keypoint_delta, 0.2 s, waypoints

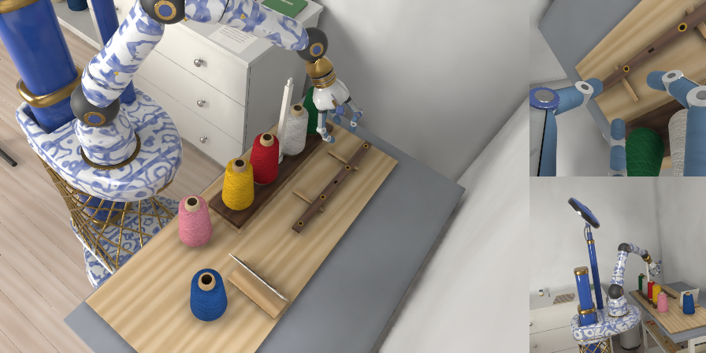R 270 792 722, 46 86 -19, -83 50 25, 57, tips 0 -27 147, 36 21 147, -36 21 147. Base. Camera 1794, 7 82 57, 100 -8 0

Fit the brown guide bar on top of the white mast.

R512515466467528501470504513t500500500i500500500m500500500 B500500500
